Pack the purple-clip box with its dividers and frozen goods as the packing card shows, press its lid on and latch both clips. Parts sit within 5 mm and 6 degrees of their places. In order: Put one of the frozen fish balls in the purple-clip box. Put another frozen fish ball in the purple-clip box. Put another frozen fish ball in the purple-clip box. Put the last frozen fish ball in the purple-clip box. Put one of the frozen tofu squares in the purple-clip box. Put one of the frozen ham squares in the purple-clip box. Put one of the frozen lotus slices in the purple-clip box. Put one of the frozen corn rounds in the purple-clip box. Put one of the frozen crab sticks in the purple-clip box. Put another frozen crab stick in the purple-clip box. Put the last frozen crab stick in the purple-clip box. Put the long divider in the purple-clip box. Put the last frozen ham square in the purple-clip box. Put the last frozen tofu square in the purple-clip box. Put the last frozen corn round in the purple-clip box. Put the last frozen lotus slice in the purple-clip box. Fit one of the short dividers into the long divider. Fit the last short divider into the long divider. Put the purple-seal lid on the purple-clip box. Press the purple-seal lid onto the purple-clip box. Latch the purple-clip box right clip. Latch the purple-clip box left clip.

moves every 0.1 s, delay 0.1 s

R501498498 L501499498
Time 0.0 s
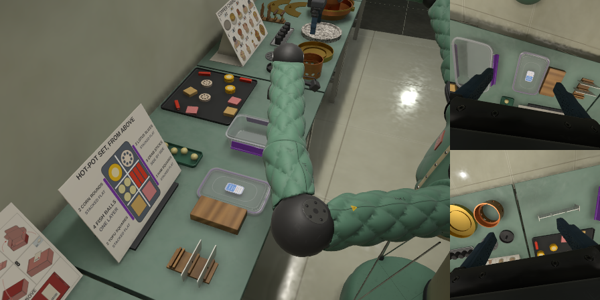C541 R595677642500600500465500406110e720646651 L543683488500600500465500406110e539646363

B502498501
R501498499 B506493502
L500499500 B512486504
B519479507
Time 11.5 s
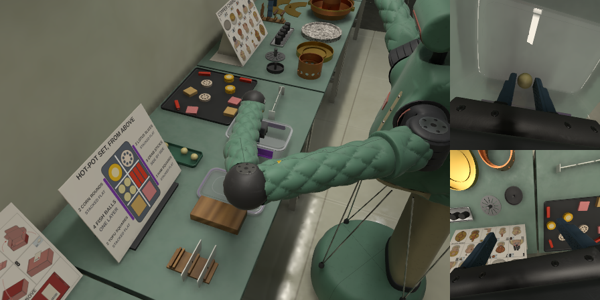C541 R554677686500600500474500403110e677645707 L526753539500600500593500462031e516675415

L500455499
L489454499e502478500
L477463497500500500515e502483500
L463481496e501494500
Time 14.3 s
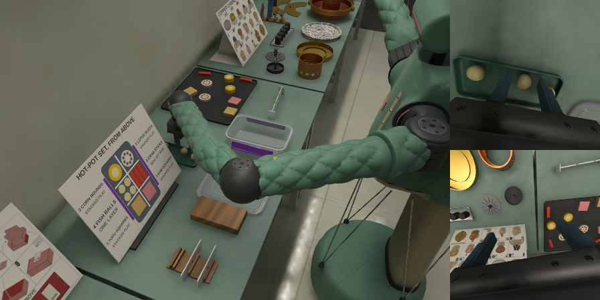C541 R554677686500600500474500403110e677646707 L461753536500600500592499461046e514678422

L501501499
L500498500501500500477
hold
hold
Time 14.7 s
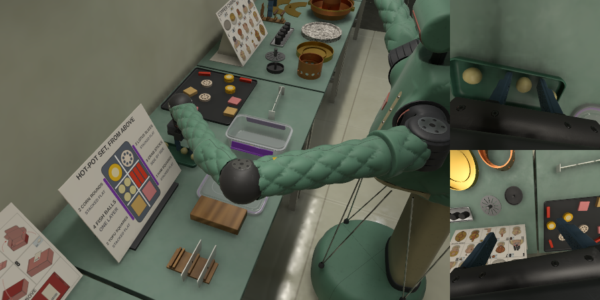C541 R554677686500600500474500403110e677646708 L461755536500600500592500461046e514679423

hold
L501497498
L501490498
L501480499
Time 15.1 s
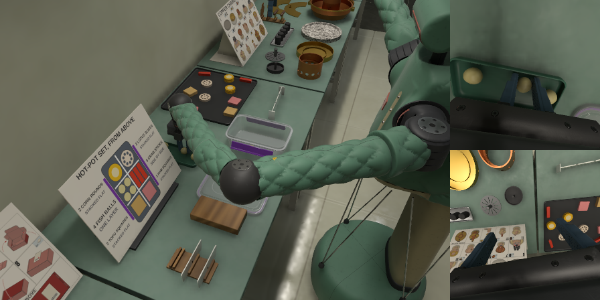C541 R554677686500600500474500403110e677646708 L461755536500600500592500461026e514679422

L505468499500501501500
L512461499500502500500e500483502
L527465500500506500500
L542474500500510500500
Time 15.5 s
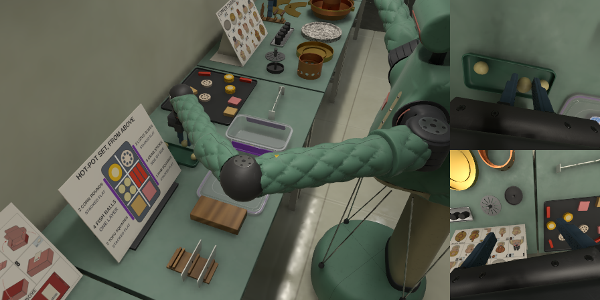C541 R554677686500600500474500403110e677646708 L463743536500600500591500460026e514673421

L550485500500511500500
L553490500500512499500
L552493500500512499500e502497495
L553493501500512499500e502494496
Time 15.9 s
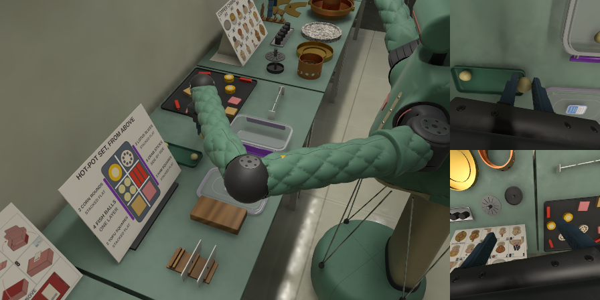C541 R554676686500600500474500403110e677646707 L483735537500600500584501445026e517669414

L554492500500512500500
L554492500500512500500
L554491500500512499500
L553492500500512499500
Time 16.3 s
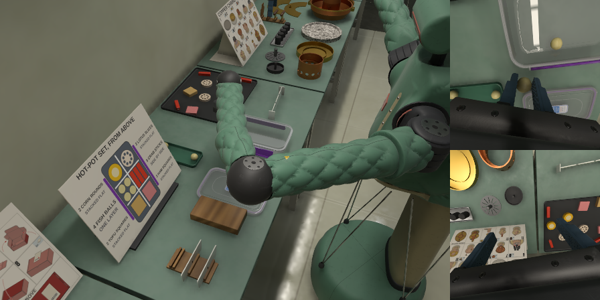C541 R554677686500600500474500403110e677646707 L506732537499600501572501431026e518666411

L553493501500512499500e498495506
L550494501500512499500e497496509
L539501500500509499500
L523509500500505499500
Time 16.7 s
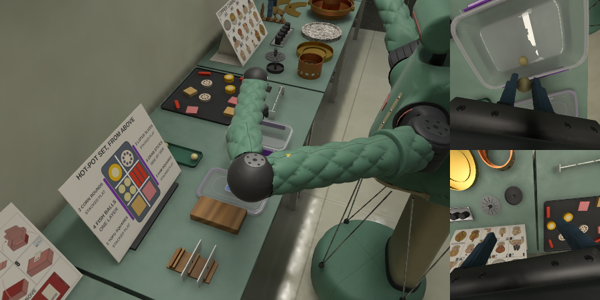C541 R554676686500600500474500403110e677646707 L528729537499600500558501419026e518663412

L510507499
L503502499
L501499499500500500500
hold
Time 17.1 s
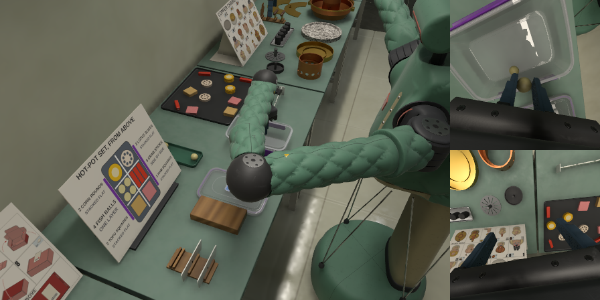C541 R554677686500600500474500403110e677646707 L534732537500600500555500416026e518665413

hold
L501499499
L501505499
L501515499
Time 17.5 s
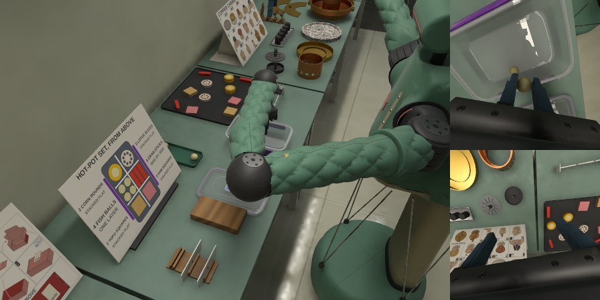C541 R554677686500600500474500403110e677646707 L535732538500600500555500416026e518665413

L501525499
L501533499e496517506
L501533499e497518507
L501528499e497517505
